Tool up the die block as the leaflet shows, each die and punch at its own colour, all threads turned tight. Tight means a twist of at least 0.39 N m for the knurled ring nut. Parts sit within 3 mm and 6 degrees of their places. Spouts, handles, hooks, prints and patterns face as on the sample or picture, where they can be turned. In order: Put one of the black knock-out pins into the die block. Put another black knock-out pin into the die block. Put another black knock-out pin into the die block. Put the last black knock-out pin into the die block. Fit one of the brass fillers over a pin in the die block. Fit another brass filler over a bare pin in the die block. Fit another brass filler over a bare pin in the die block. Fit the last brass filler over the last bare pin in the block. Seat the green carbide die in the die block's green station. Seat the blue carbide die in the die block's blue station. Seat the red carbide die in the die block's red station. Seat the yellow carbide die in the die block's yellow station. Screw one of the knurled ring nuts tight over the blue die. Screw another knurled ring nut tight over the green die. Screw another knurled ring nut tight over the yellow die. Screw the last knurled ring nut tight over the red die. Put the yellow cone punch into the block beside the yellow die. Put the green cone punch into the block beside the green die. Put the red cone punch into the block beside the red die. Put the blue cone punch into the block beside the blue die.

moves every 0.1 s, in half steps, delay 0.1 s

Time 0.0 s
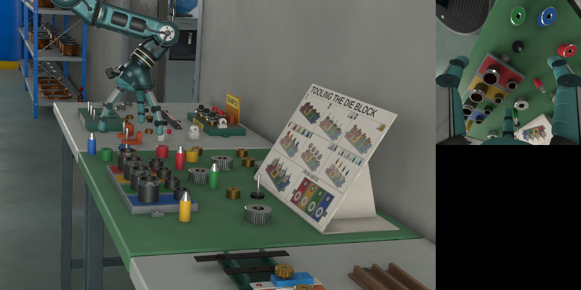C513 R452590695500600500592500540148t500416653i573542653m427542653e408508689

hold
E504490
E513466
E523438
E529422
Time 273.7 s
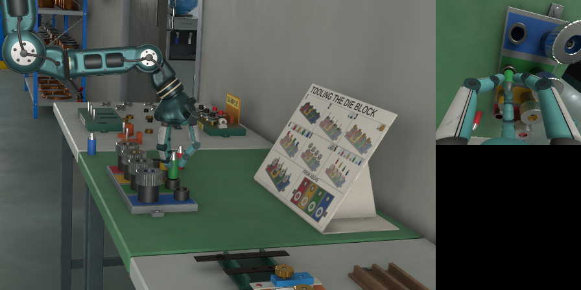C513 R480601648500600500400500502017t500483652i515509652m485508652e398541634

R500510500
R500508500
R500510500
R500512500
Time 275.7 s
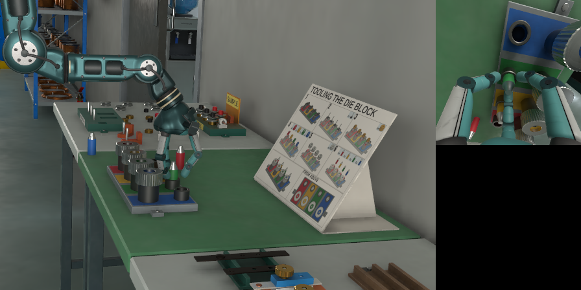C513 R480606648500600500400500502034t500474653i522513652m478513653e398541634

R500498500
R500492500
R500472500
R500450500
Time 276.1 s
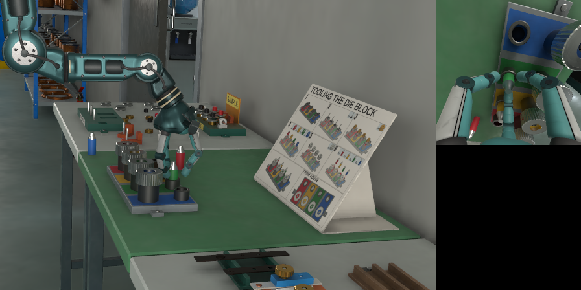C513 R480605648500600500400500502036t500474653i522513652m477513653e398541634

R500448506
R502458520500502500500
R509468551499504502500
R514476582499504502500
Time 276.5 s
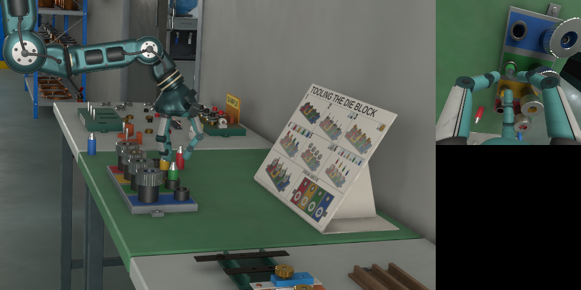C513 R480595651501600500400501503036t500474653i522513652m477513653e398541634

R514488603501504503500
R510498608501506503500
R508504609500508500500
R506506609500506500500
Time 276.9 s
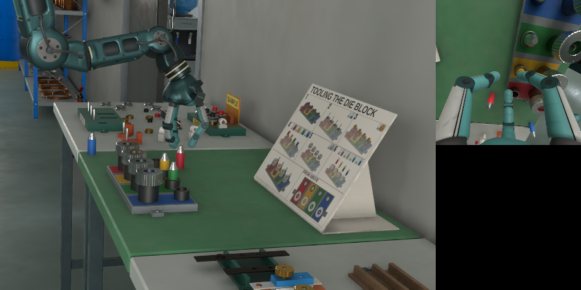C513 R483593672499600500400499507036t500474653i522513652m477513653e407539640

R504508608500506500500
R503508606500506500500
R499516596501508498500
R495524584503508499500
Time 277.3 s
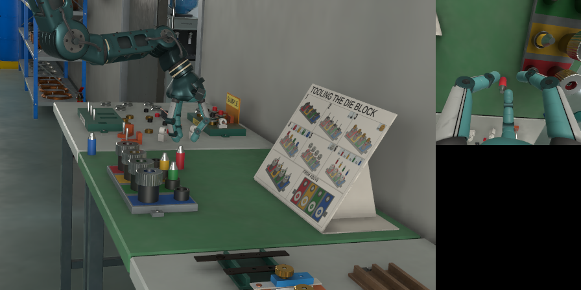C513 R484595694499600499401500511036t500474653i522513652m477513653e416535652

R490530558
R490530532502504501500
R494522513
hold
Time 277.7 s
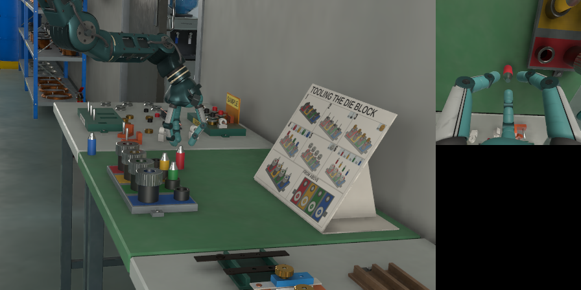C513 R482601705499600500401499516036t500474653i522513652m477513653e419531661

hold
hold
R498508499
R497516501
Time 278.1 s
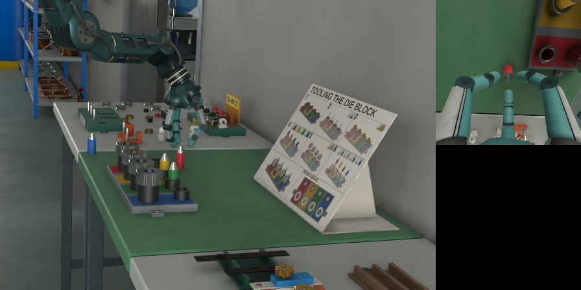C513 R482602706499600500401499516036t500474653i522513652m477513653e420530662

R499532504
R501542503
R500538500
R500520500
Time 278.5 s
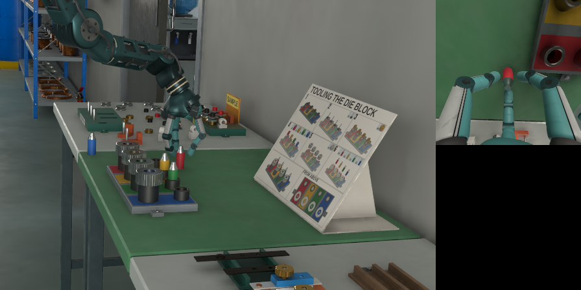C513 R482609706499600500401499516036t500474653i522513652m477513653e421529663

R498508499
hold
hold
Rt500506500i496498500m505497500
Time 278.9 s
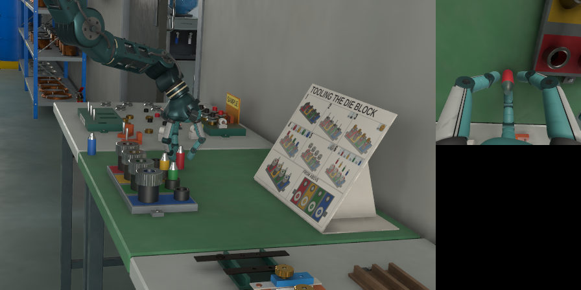C513 R481611706499600500401499516036t500474653i522513652m477513653e422529664

hold
Rt500506500i496498500m505497500
Rt500506500i496498500m505497500
R500500500t500506499i496498500m505497499
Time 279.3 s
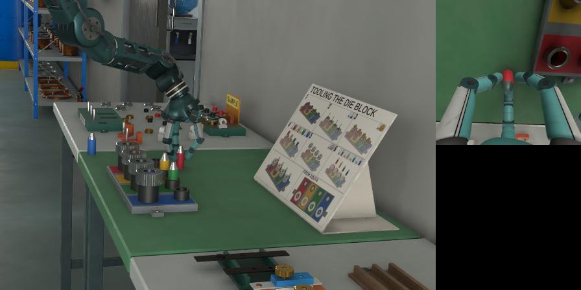C513 R481611706499600500401499516025t500480653i519511652m482510653e422529664

Rt500500499i496498500m505497499
Ri496497500m501499499
Rt500506498i495497497m507496497
Rt500512495i489494493m513493493
Rt500512496i489494493m513492493
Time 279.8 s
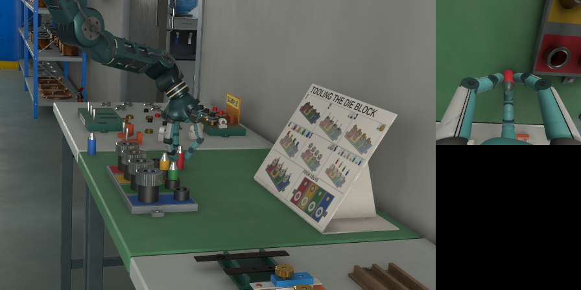C513 R481611706499600500401499516020t500482652i515509653m484509653e422529664

Rt500510496
Ri489494495
hold
Ri489494495m513493493
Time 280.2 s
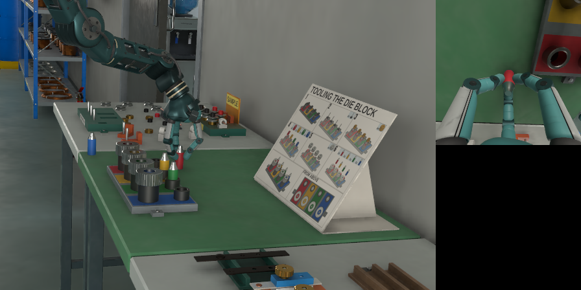C513 R481611706499600500401499516018t500483652i515509652m485509653e422529664

hold
R500488500
R501468498
R495446490500496500500
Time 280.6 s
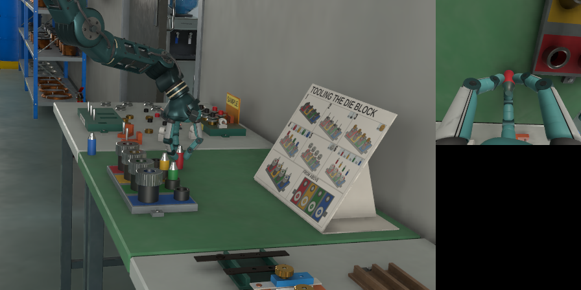C513 R481610706499600500401499516018t500483652i515509652m485509653e422529664

R482428476500492500500
R469422459500490500500t500511495i487494493m515493492
R460426448500490500500t500513494i486493492m517492491
R460444446500490500500t500514493i484492491m518491490
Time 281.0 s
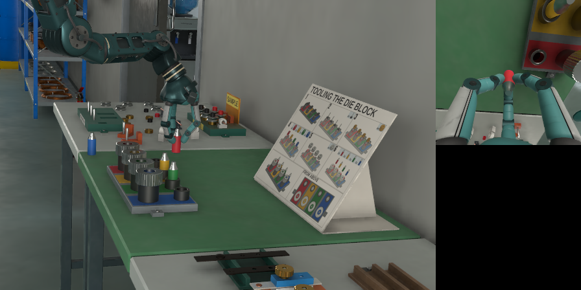C513 R478597701500600500401500511018t500483652i515509652m485509653e415534656

R468470454500492500500i485493492m518491490
R473500464500494500500i485493492m518491490
R474528469499494502500i485493492m518491490
R479542474499494502500i485493492m518492490
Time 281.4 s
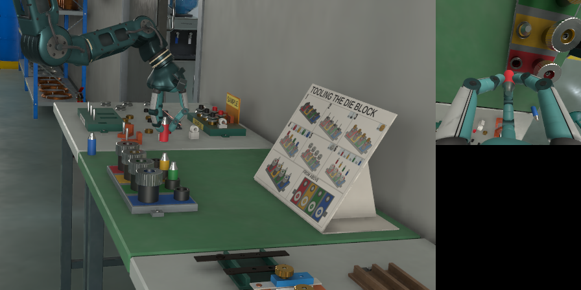C513 R471590691500600500400500505017t500484652i515509652m485509652e406538646

R488540486i485493492m518492490
R495528494i484493492m519492490
Ri484493492m519492490
Ri484493492m519492490
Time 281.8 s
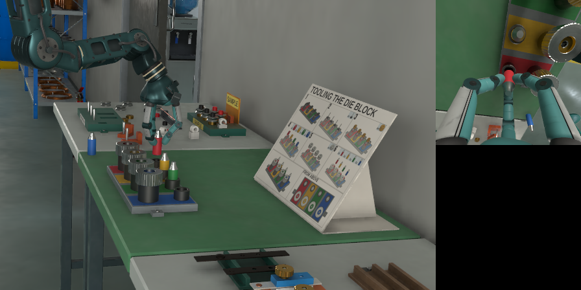C513 R468598688499600500400499502017t500484652i515509652m485509652e403540643

R502498501i484493492m519492490
Ri484494492m519492490
R500502500i484494492m519492490
R500506500i484494492m519492490
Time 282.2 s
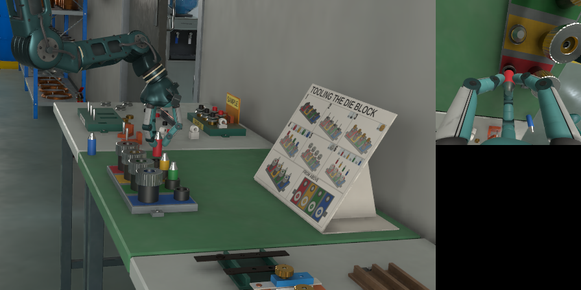C513 R468598688499600500400499503017t500484652i515509652m485509652e403540643

R500508500i484494492m519493490
R500510500i484494492m519493490
R498512499i484494492m519493490
R498510499i484494492m519493490
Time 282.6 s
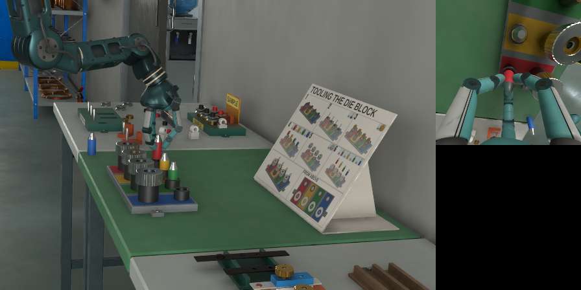C513 R468600688499600500400499503017t500484652i515509652m485509652e403540643

R500510500i484494492m519493490
R500510500t500514493i484494492m519493490
R500510500i484495492m519493490
R500510500i484495492m519493490
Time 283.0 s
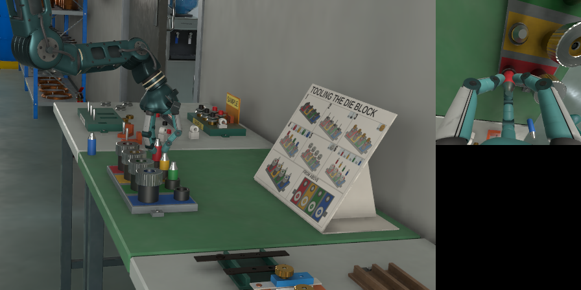C513 R468603688499600500400499503017t500484652i515509652m485509652e403540643

R500512500i484495492m519493490
R500510500i484495492m520493490
R500510500i484495492m520494490
R500510500i484495492m520494490
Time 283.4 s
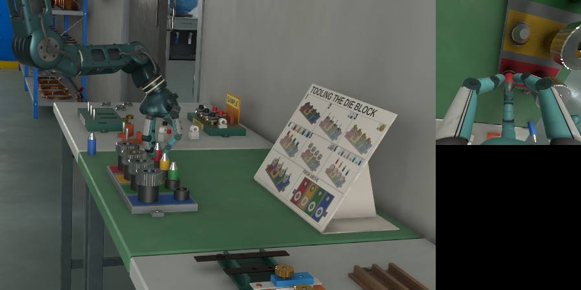C513 R468605688499600500400499503017t500484652i515509652m485509652e403539643

Ri484495492m520494490
Ri484495492m520494489
Ri484495492m520494489
Ri484495492m520494489
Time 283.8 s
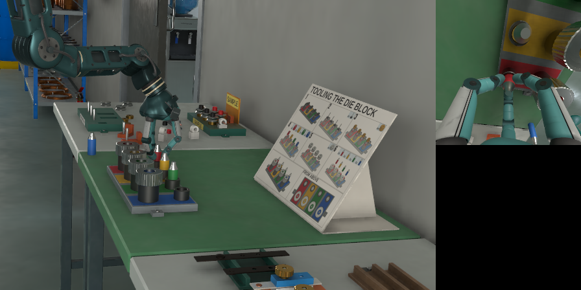C513 R468607688499600500400499503017t500484652i515509652m485509652e403539643

Rt500510496i488496495m514496494
Rt500503499i497499499m504499499
Rt500499500i501500500m499500500
Rt500499500i501501500m499501500
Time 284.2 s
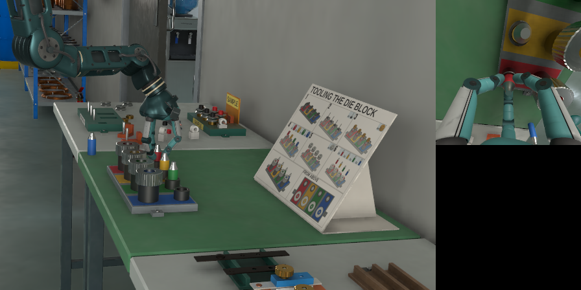C513 R468606688499600500400499503019t500483653i516509652m484509653e403539643

Rt500498499i501501499m499501499
Rt500498499i502501499m498501499
Rt500494500i505503500m495503500
Rt500493500i506503500m495503500
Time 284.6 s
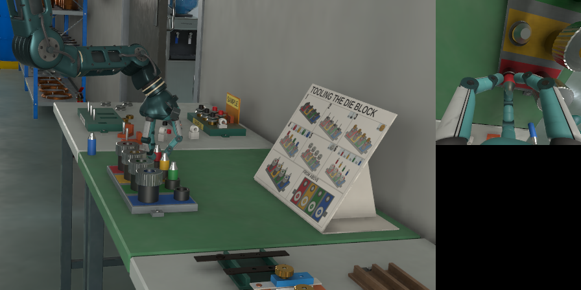C513 R468606688499600500400499503024t500480652i518510652m482510652e403539643

Ri504502500
Ri502501500
hold
R500498500
R500492500
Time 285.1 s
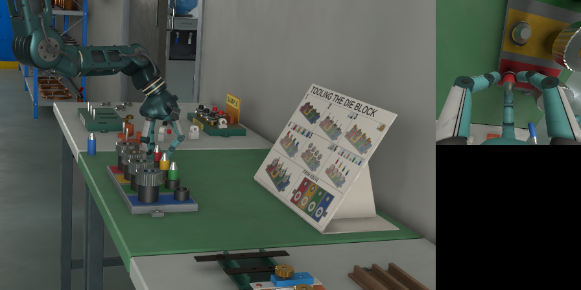C513 R468606688499600500400499503035t500474652i523513652m478513652e403539643

R500470500
R499452502
R496450505500498500500
R488460513500496500500
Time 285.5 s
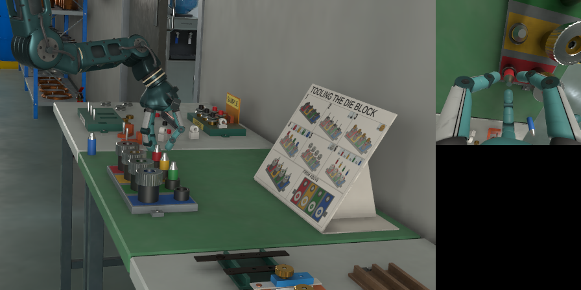C513 R468599688500600500400500502035t500474652i523513652m478513652e403540643

R470470535500492500500
R453480557500488500500
R439492569500486500500
R430504570500484500500
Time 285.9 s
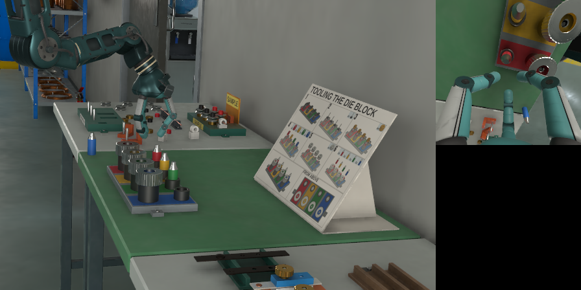C513 R460594696500600500400500496035t500474652i523513652m478513652e401540644

R424510568499482502500
R423512564499482502500
R421510563500484500500
R421510563502484501500
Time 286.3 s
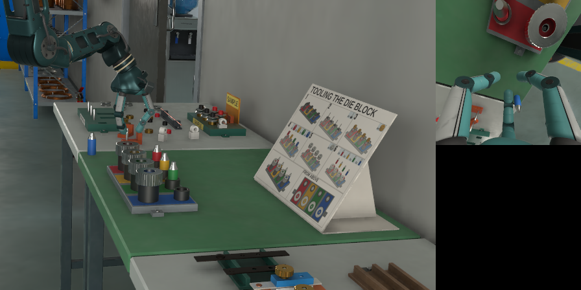C513 R445596711500600499401500483035t500474652i523513652m478513652e399539648

R421508563502482501500
R420510561499482502500
R423512558499482502500
R432516550502484501500
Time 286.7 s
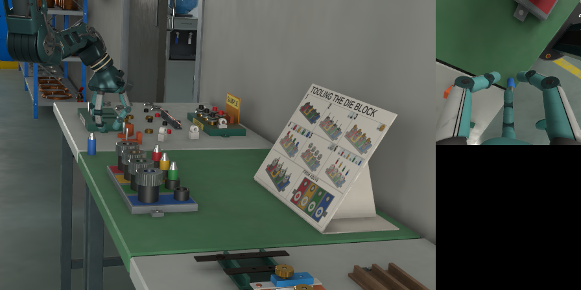C513 R428598724500600499404500471035t500474652i523513652m478513652e397538654

R454518534502488501500
R474518517
R490510505
R497504501500498500500
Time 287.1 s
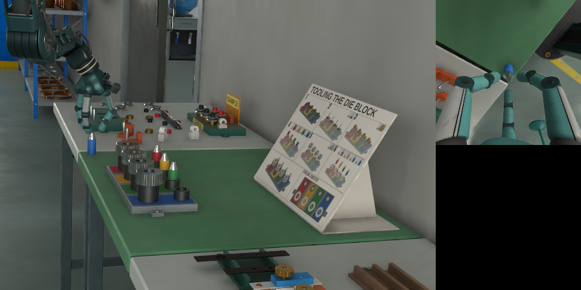C513 R419602730500600500406500465035t500474652i523513652m478513652e394537658

hold
hold
R501508498
R501520496
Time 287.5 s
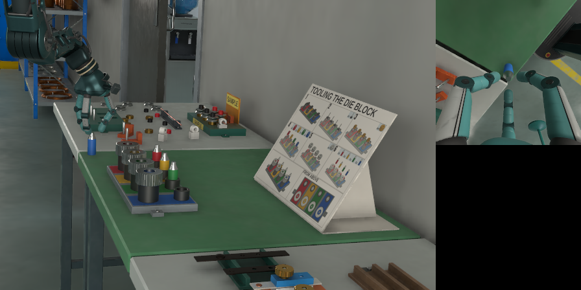C513 R419602730500600500407500464035t500474652i523513652m478513652e394537659

R501534496
R501542498
R501534498
R500520500
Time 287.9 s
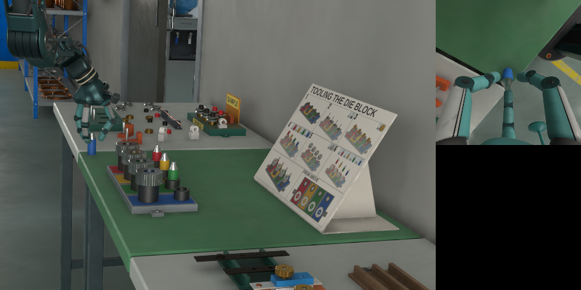C513 R419609729500600499407500464035t500474652i523513652m478513652e395536659

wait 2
R500500500
hold
Rt500502500i499499500m502499500
Rt500504500i497498500m504498500
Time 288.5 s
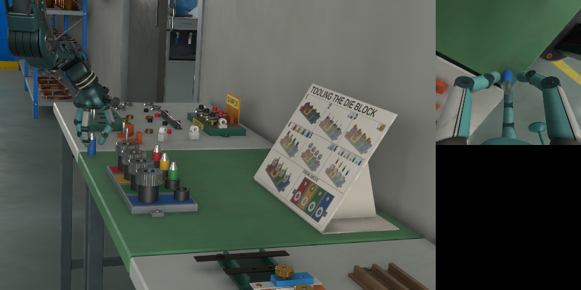C513 R419611729500600500407500464035t500474652i523513652m478513652e395536660

Rm504498500
Rt500504500i497498500m504498500
Rt500504501i497498501m504498500
Rt500504501i497498501m504498500
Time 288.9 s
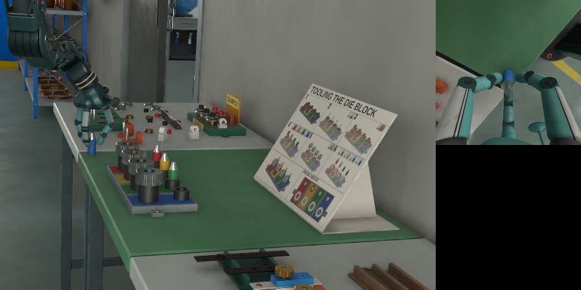C513 R419611729500600500407500464027t500478652i520511652m481511652e395536660

Rt500499500i496498500m504497500
Ri495497500m502499500
Ri495497500m500500499
Rt500504499i496498498m504497498
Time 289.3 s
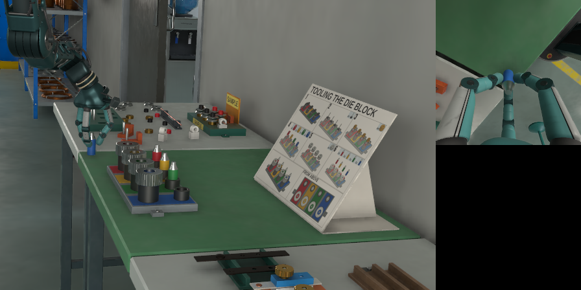C513 R419611729500600500407500464021t500479652i516509653m485509653e395536660

Rt500510497i491495494m511494495
Rt500511496i490494493m513492493
hold
Rm512493494
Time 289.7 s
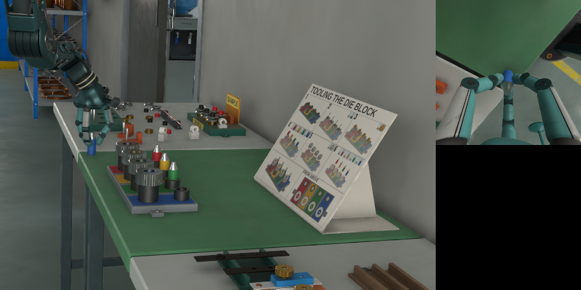C513 R419611729500600500407500464018t500481652i514508652m485508652e395536660

hold
hold
R503478499502502501500
R508456496502506501500
R528440486502516501500
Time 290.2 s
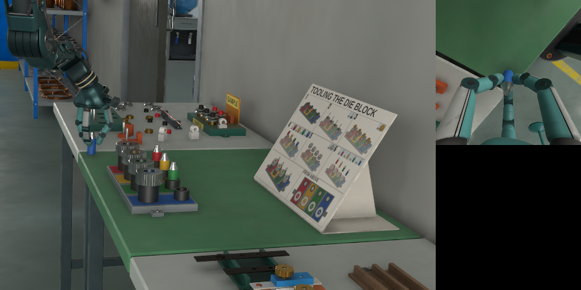C513 R419609729500600500407500464018t500481652i514508651m485508652e395537659

R549434471501526498500t500510496m513493493
R567438460503534499500t500511495i488494494m515492492
R578448451503538499500t500513494i487493493m517491491
R585462443503540499500i486493492m517491490
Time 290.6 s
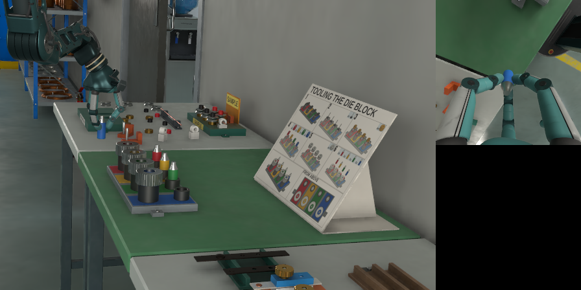C513 R428597724501600502402501480017t500481652i514508651m486508652e396538655

R589470442503540499500m517491490
R591476438501538498500
R589478436501538498500
R586482433501538498500
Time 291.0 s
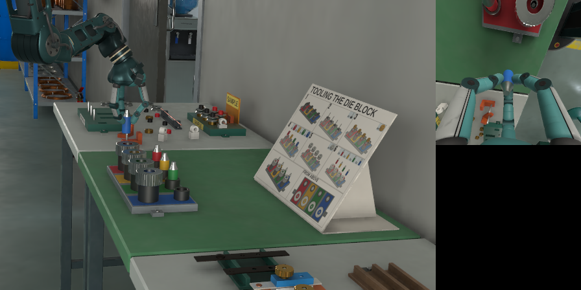C513 R447590712502600504400501509017t500481652i514508651m486508652e400538652

R585482430501538498500i487493493m517492490
R580484426501538498500i487493493m517492490
R571486426501538498500m517492490
R562490423500540500500m517492490
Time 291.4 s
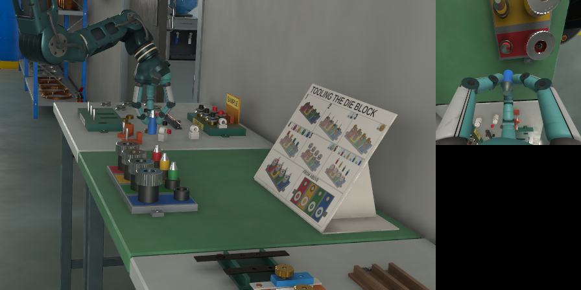C513 R465586697503600504407502536017t500481652i514508651m486508652e406538650

R552492420500540500500i487493493m517492490
R541496414500538500500i487493493m517492490
R534496410499538502500i487493493m518492490
R526496410499538502500i487493493m518492490
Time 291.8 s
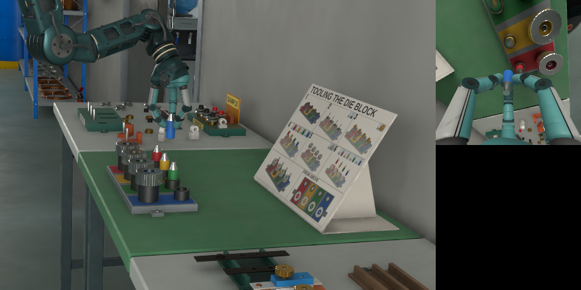C513 R476585681504600504421501561017t500481652i514508651m486508652e410538647

R522496410497538501500t500514493i487493493m518492490
R518498409497540501500i487494493m518492490
R518496409497540501500m518492490
R516500409497538501500i487494493m518492490
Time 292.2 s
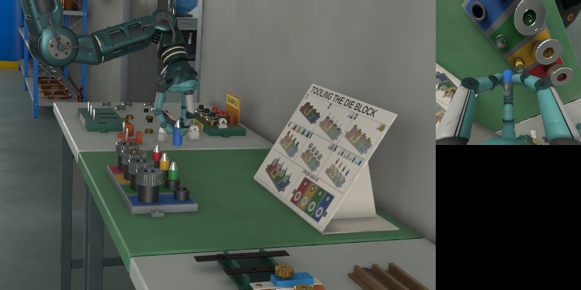C513 R481585661503600502441500581017t500482652i514508651m486508652e412538643

R515504411497538501500i487494494m518492490
R514514410499538504500i487494494m518492490
R512524414499538504500i487494494m518493490
R508542421497536503500i487494493m518493490
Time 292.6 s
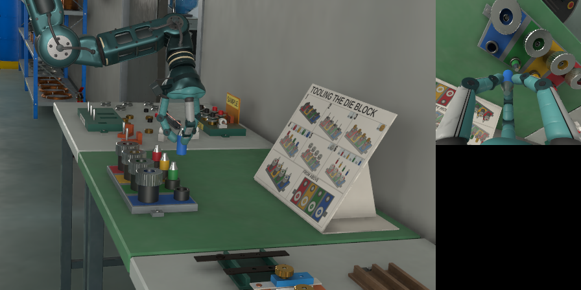C513 R484586642502600501466499594017t500482652i514508652m486508652e415537639

R506552433497534503500i487494493m518493490
R503548457499522502500i487494493m518493490
R502536482500510500500i487494493m518493490
R499520496i487494493m518493490
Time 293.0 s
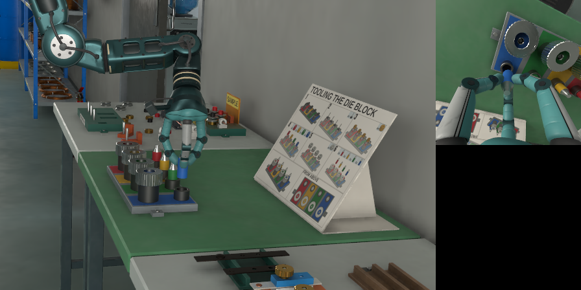C513 R486596628499600501488499599017t500482652i514508652m486508652e419536636

Ri487494494m519493490
Ri487494494m519493490
Ri487494494m519493490
Ri487494493m519493490
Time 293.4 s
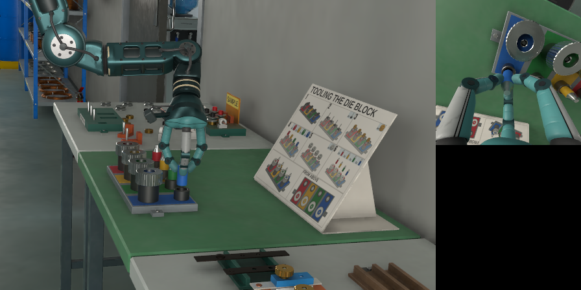C513 R486598628499600500489500599017t500482652i514508652m486508652e419536636

R501502503i487494493m519493490
R501508504i487494493m519493490
R501510504i487494493m519493489
R501510503i487494493m519494489
